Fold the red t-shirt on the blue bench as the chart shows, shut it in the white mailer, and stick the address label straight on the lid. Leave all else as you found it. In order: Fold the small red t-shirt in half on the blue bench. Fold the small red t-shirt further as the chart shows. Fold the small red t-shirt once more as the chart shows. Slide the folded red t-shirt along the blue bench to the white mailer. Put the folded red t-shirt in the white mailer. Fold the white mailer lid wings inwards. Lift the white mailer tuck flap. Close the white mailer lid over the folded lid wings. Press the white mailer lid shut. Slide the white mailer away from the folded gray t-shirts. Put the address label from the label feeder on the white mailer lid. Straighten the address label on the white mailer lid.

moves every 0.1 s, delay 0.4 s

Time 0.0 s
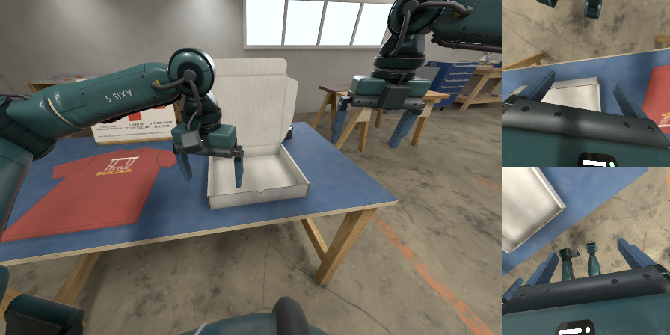C536 R564546334500600500598500481110e603503272 L478563324500600501402500519110e408527311 E511536

hold
E510501
E534505
E567509
E599514
E619516
E622517
E609515
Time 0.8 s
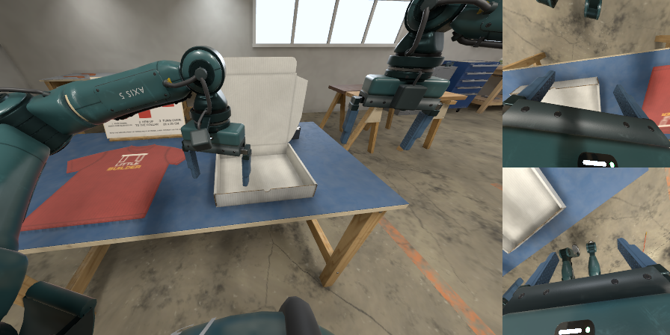C536 R571545329500600500596500474110e606503264 L486563326500600501403500526110e414527317 E515537

E579511
hold
hold
hold
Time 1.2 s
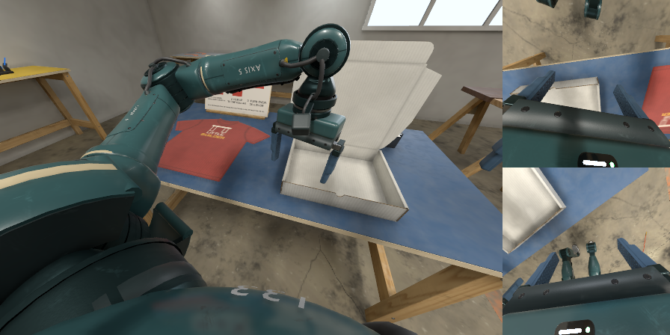C540 R610544285500600500573500431110e611502211 L533562322500600501427500568110e466526348 E543540

hold
hold
hold
hold
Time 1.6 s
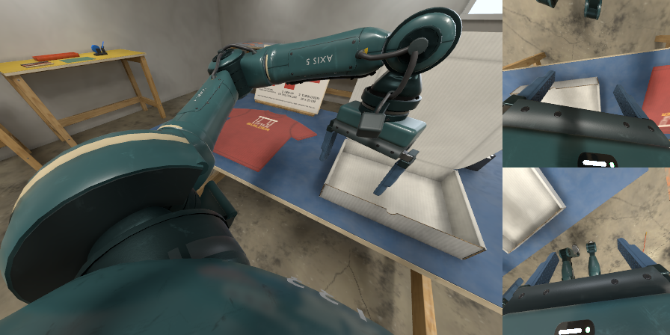C542 R619543261500600500557500418110e604501189 L551561314500600501443500582110e491525353 E555542

E494499
E474495
E442490
E408485
E380480
E365478
E365478
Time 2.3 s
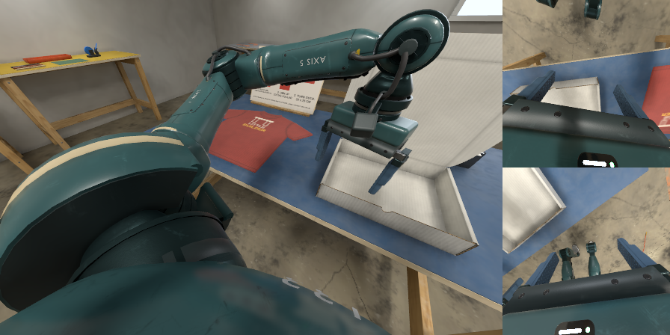C541 R617544267500600500561500421110e606501194 L547561316500600501438500579110e485525352 E552541

E380480
E408485
E444491
hold
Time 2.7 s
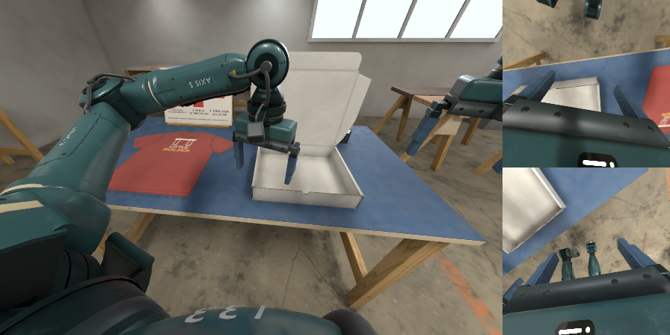C537 R585545318500600500592500460110e610503249 L500563327500600501408500540110e428527329 E523537

hold
hold
hold
hold
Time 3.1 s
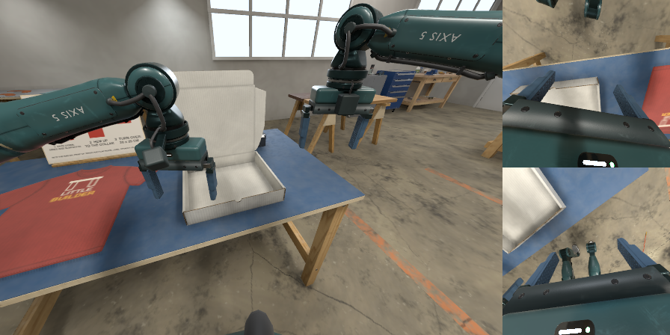C533 R545547343500600500600500497110e595504288 L463564319500600501400500502110e396528294 E501533

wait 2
B500501501
B500504502
B501507503
B501510504
B501513505
B501516507
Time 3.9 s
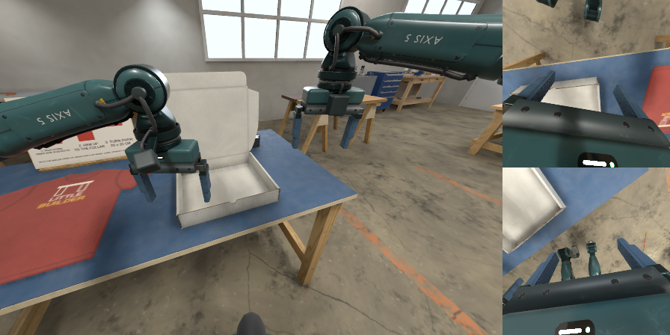C533 R543547344500600500600500499110e594504290 L461565318500600501400500500110e394528292 E500533

B502519508
B502521509
B502523510
B502526512
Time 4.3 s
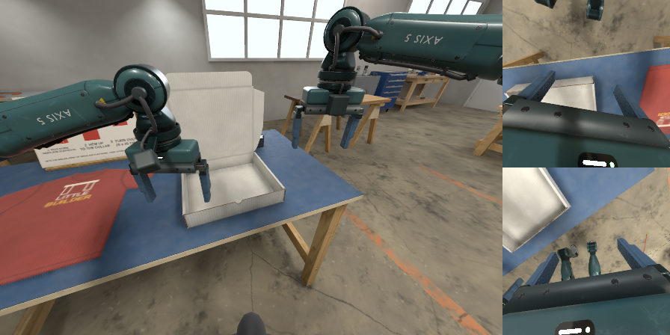C533 R543547344500600500600500499110e593504290 L461565318500600501400500500110e394528292 E500533

B503528512
B503530513
B503532514
B503534515
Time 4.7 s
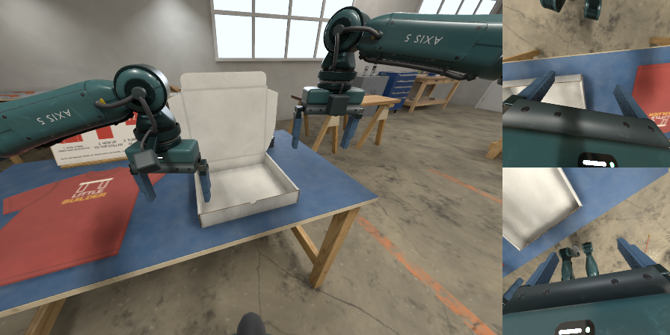C533 R543547344500600500600500499110e593504290 L461565318500600501400500500110e394528292 E500533

B503535515
B503536516
B503537516
B503538517
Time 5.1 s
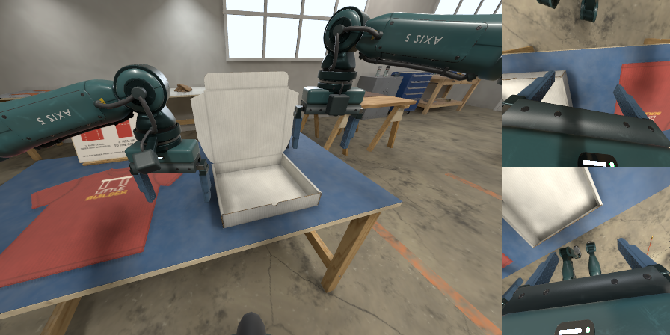C533 R543547344500600500600500499110e593504290 L461565318500600501400500500110e394528292 E500533

B503539517
B503540517
B504541517
B504541518
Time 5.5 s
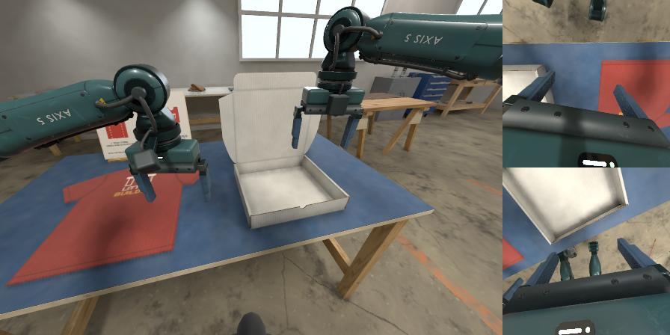C533 R543547344500600500600500499110e594504290 L461565318500600501400500500110e394528292 E500533

B503540518
B503540517
B503539517
B503538517
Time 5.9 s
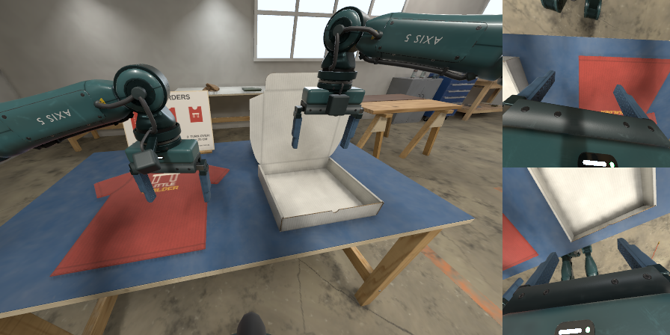C533 R543547344500600500600500499110e594504290 L461565318500600501400500500110e394528292 E500533

B503537516
B503536515
B503535515
B503533515
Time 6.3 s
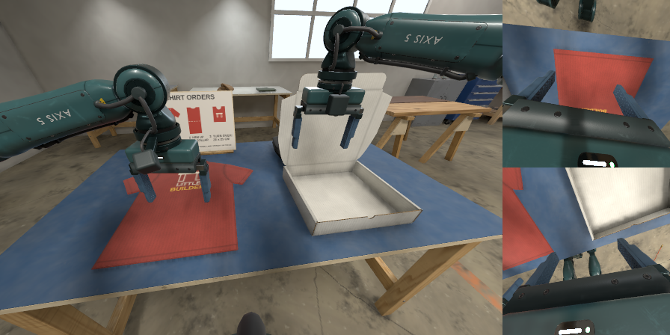C533 R543547344500600500600500499110e594504290 L461565318500600501400500500110e394528292 E500533

B503531514
B503529513
B503527512
B502525511
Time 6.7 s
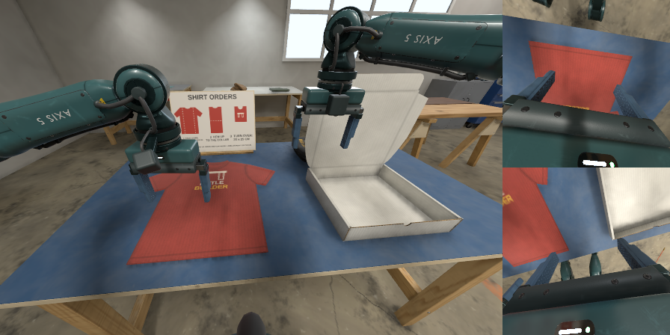C533 R543547343500600500600500499110e594504290 L461565318500600501400500500110e394528292 E500533

B502522509
B502520508
B502517508
B501515507
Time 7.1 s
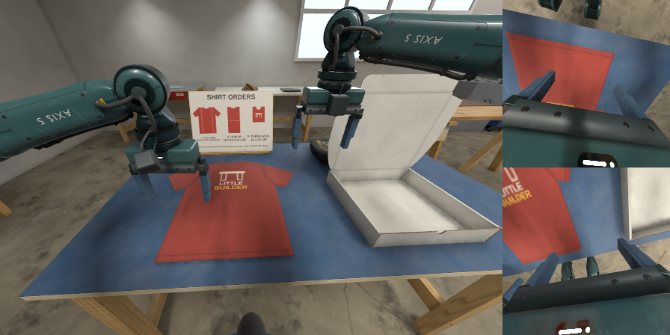C533 R543547344500600500600500499110e594504290 L461565318500600501400500500110e394528292 E500533

B501512505
B501509504
B501506503
hold
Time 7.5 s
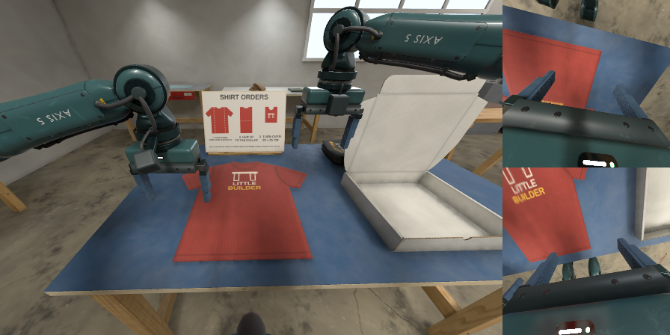C533 R543547343500600500600500499110e594504289 L461565318500600501400500500110e394528292 E500533

hold
hold
E500503
E500521
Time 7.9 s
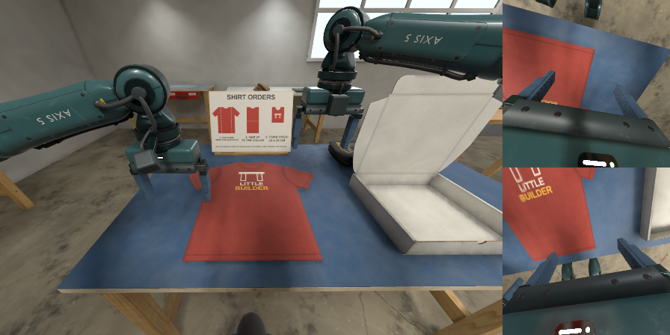C533 R543547343500600500600500499110e594504290 L461565318500600501400500500110e394528292 E500533

E500551
E500582
E500600
E500598
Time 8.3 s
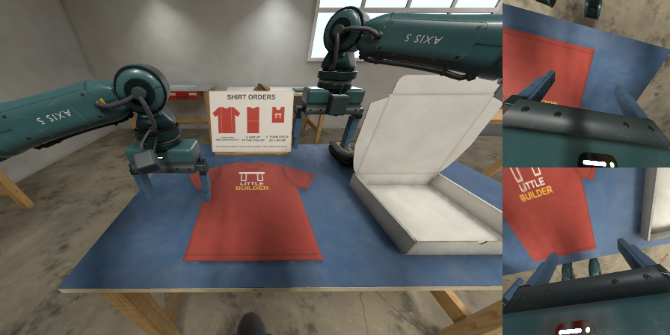C533 R543547344500600500600500499110e594504290 L461564318500600501400500500110e394528292 E500533

E500574
hold
hold
hold
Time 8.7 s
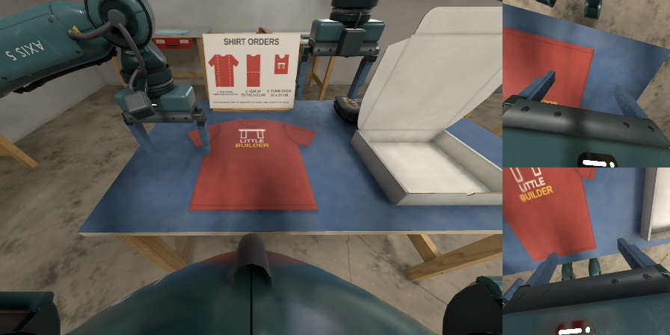C549 R543541346500600500600500499110e594499292 L461559321500600501400500501110e394523295 E500549

hold
hold
hold
hold
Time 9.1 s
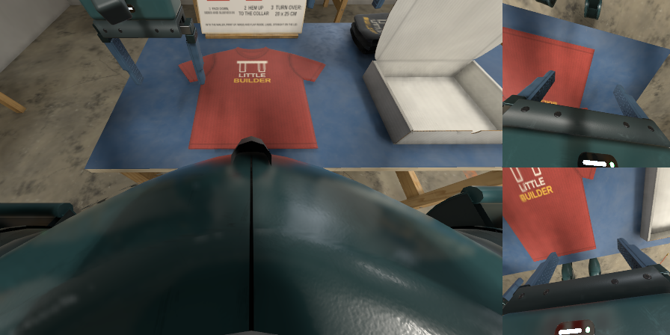C564 R543537350500600500600500499110e594494296 L462554325500600501400500501110e394518299 E500564

E500491
E500469
E500441
E500421
E500423
E500446
hold
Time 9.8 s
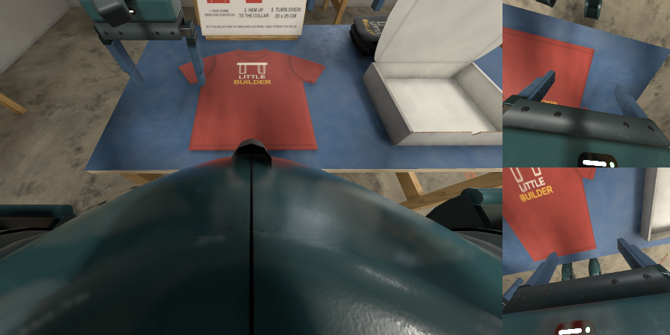C562 R543537349500600500600500499110e594495295 L461555324500600501400500501110e394519298 E500562

hold
hold
hold
hold
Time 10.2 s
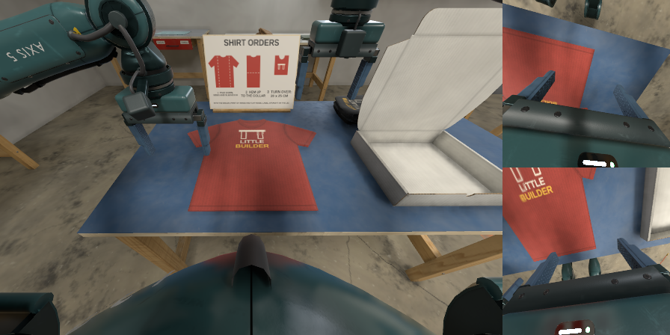C544 R543543345500600500600500499110e594500291 L461560320500600501400500501110e394524294 E500544

hold
R500500496500503500500 L500500500500497500500
R499501493500507500493 L500500500500493500493
R499501489500510500500 L500501499500490500500
R499502487500512500493 L500502499500487500493
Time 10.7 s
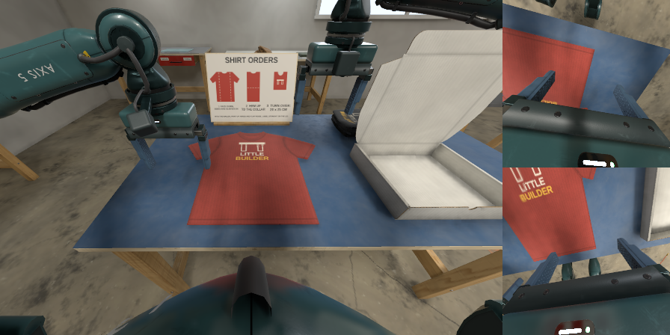C542 R543543345500600500600500499110e594501291 L461561320500600501400500501110e394525293 E500542

R499504485500515500500 L500502499500485500500
R499506484500516500495 L501503500500484500495
R499508484500517500500 L501504500500483500500
R498510485500517500495 L500505499500483500495
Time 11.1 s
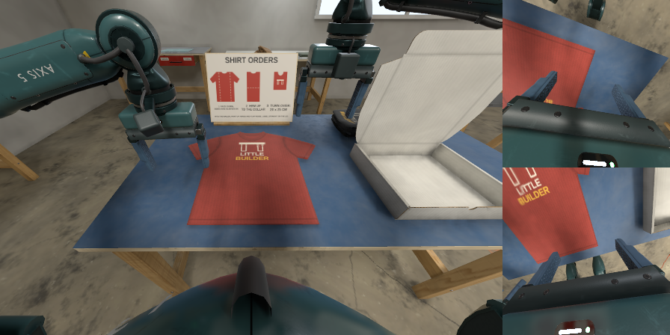C542 R543544341500600500599500488099e595501289 L461562319500600501401500489099e394525293 E500542

R498512485500517500500e506497493 L500506499500483500500
R499513486500517501494e506497493 L500508499500483500494
R499514487500517501500 L500509499500483500500
R499516488499516500495 L500509500500483500495
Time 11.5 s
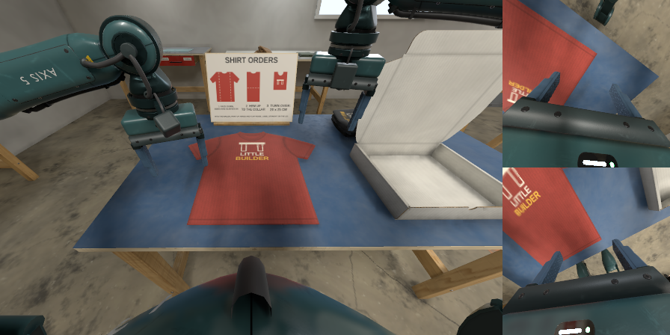C542 R542547335500600500593500464089e599500286 L462563319500600501406500465089e394525293 E500542

R499518489499516500500 L500510500500483500500
R499519489500517500495 L500511500500483500495
R500519490500517500500 L500512499500484500500
R500520491500517500495 L501512499500484500495e499500499
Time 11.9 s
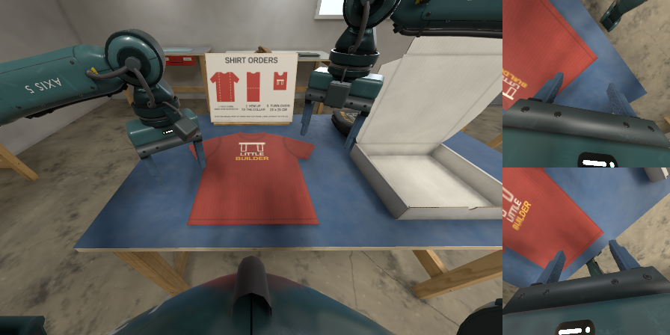C542 R542553329500600500581500442078e601499284 L462566319500600501418500443078e393526293 E500542

R499522492500516500500 L501513500500483500500
R499524492500516500495e501501500 L500514500500483500495
R499524493500517501500e501500500 L500515500500483500500
R499524494500517500494 L500516499500483500494
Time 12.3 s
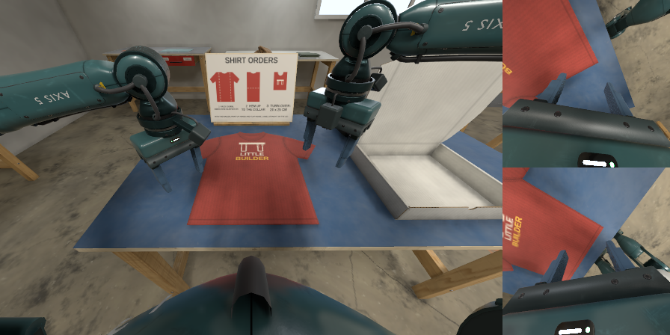C542 R541561324500600500564500423068e603500283 L462571319500600500435500424068e393527293 E500542

R500526495500517500500 L500517500500483500500
R500527496500516500495 L500518500500483500495
R500527496500516500500 L500519500500483500500
R500528497500517500495 L500519499500483500495
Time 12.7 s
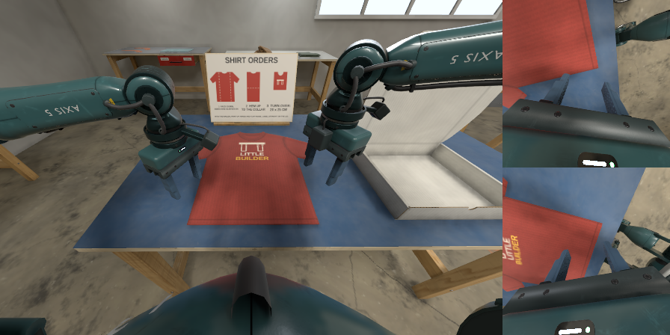C542 R541571321500600500543500410058e604501283 L462578319500600500457500410058e393528293 E500542

R499528498500517500500 L500520500500483499500
R500529499500516500500e499515510 L500521500500485499500
R500530500501510500500e501519510 L500525500500490500500
R500531500501504501500e502522510 L501528500500495500500
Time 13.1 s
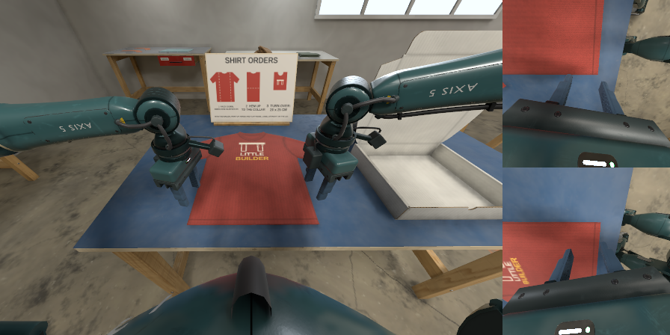C542 R541583319500600500520500402047e603503285 L462586319499600500481500402047e392531293 E500542

R500528500e504523509 L501528500
R500523500 L500523500
R500513500500500500500 L500513499
R500504500 L500504499
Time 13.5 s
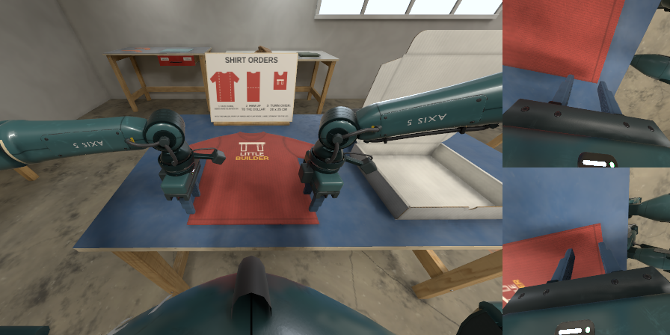C542 R541595319500600500501500400046e603509289 L462595319500600500500500400046e392535293 E500542

L500500500
hold
hold
hold
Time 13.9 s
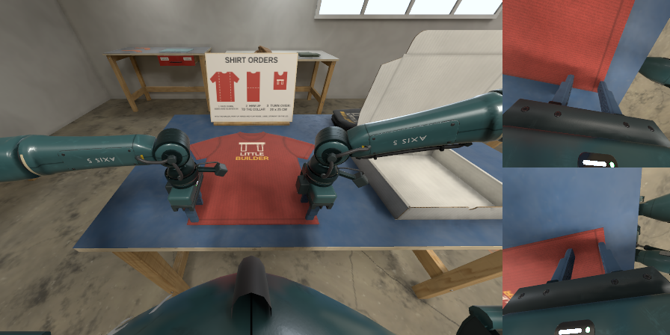C542 R541604318500600500500500400046e603516292 L462603318500600500500500400046e392540294 E500542

R500500500 L500500500
R500502500 L500502500
R500503500 L500503500
R500503500 L500503500
R500503500 L500503500
R500503500 L500503500
R500503500 L500503500
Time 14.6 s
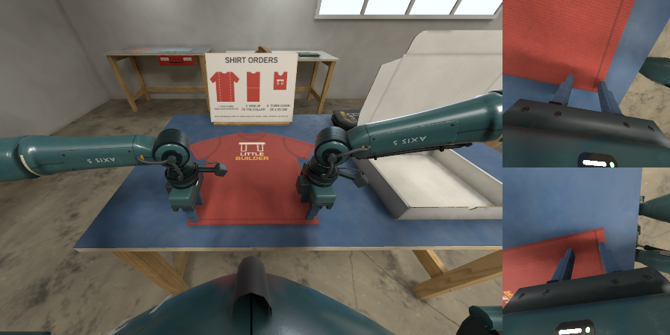C542 R541604319500600500500500400046e603516292 L462604319500600500500500400046e392540294 E500542

R500503500 L500503500
R500503500 L500503500
R500503500 L500503500
R500503500 L500503500500500500497
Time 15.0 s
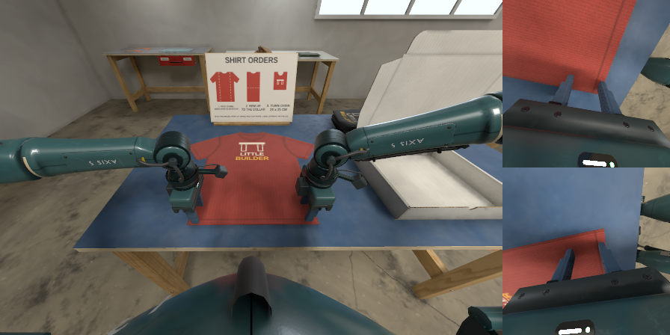C542 R541605318500600500500500400046e603517293 L462605319500600500500500400046e392540294 E500542

R500503500 L500504500500500500509
R500503500500500500497
R500504501500500500509
R500504501500500500504 L500503499500500500495
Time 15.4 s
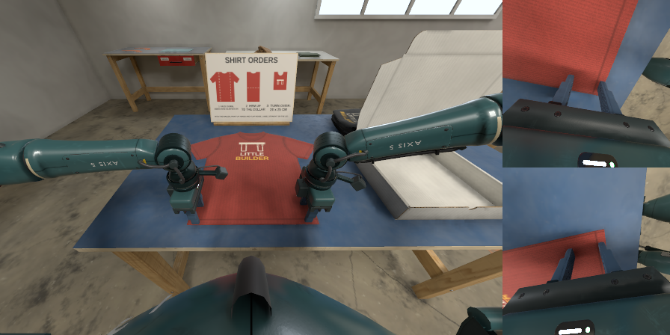C542 R541607318500600500500500400046e603518293 L462606319500600500500500400046e392541294 E500542

R500503500
hold
hold
hold
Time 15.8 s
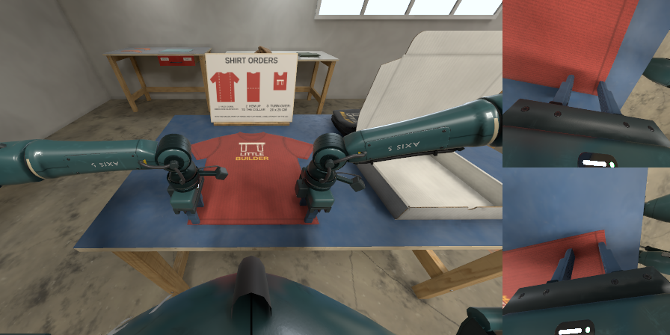C542 R541607319500600500500500400046e603518294 L462606319500600500500500400044e393541294 E500542

R500502501
R500502501500500500504 L499503501500500500494
hold
R500503500 L500502500
hold
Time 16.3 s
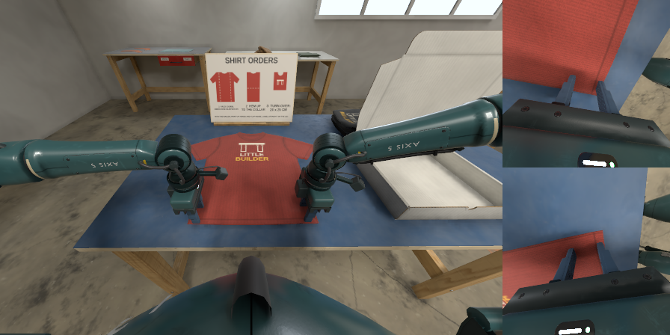C542 R541607319500600500500500400040e603518294 L462606319500600500500500400040e393541294 E500542

L500503500
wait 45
R501504500500500500504 L499503500500500500494
hold
R500503500500500500505
hold
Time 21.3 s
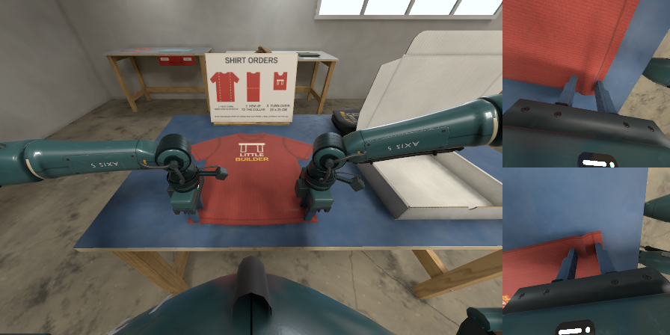C542 R541607319500600500500500400035e603518294 L462606319500600500500500400034e393541294 E500542

R500503500500500500504 L500503500499500501494
hold
R501503500500501500490 L500503501500500500500
R501503500500501500490
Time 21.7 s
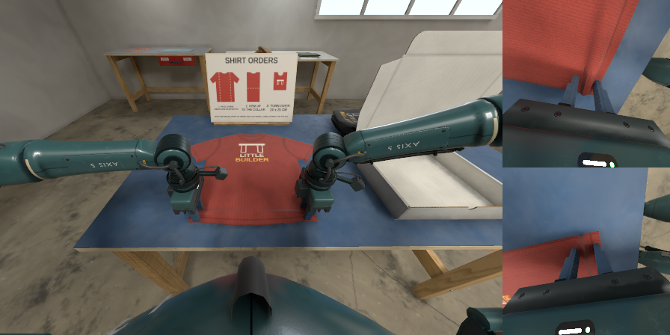C542 R541607319500600500501500400028e603518294 L462606319500600500500500400029e392541294 E500542

L500503500500500500494
R500503501500500500503
hold
hold
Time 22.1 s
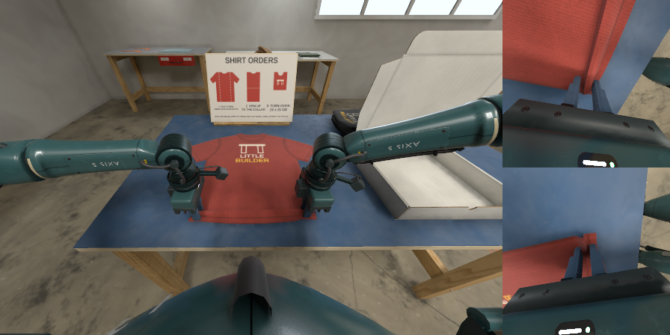C542 R541607319499600500500500400014e603518294 L462606319500600500500500400023e393541294 E500542

R501503500500500499494 L500504500500500500494
hold
L499503500
hold
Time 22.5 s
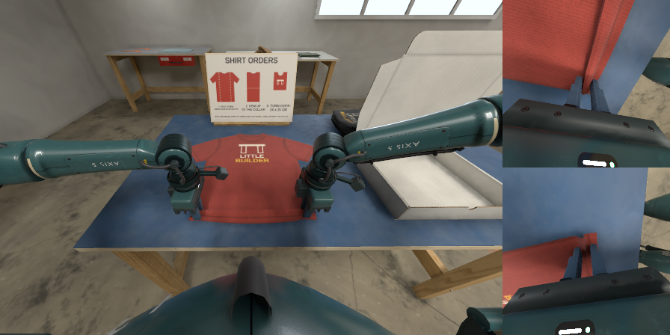C542 R541607319499600500500500400017e603518294 L462606319500600500500500400017e393541294 E500542

R500504500500499500496 L499503500500500500496
R500503500500500500496
R500503500500500500500
hold
